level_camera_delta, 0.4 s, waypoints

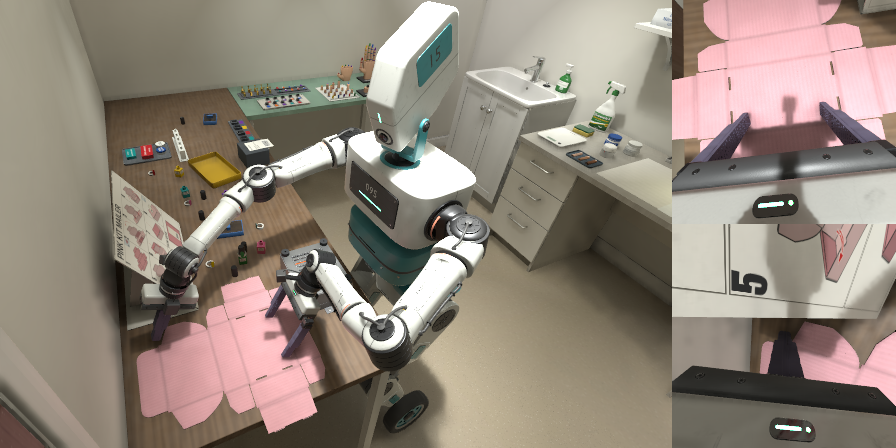R -433 926 619, -38 91 -18, 82 42 39, 0. L -110 934 644, -43 88 -21, -43 0 90, 128. Base. Camera 953, 3 64 77, 100 -5 0

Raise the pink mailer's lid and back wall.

R503514503500500500500 L501509500501500499501 B500500500
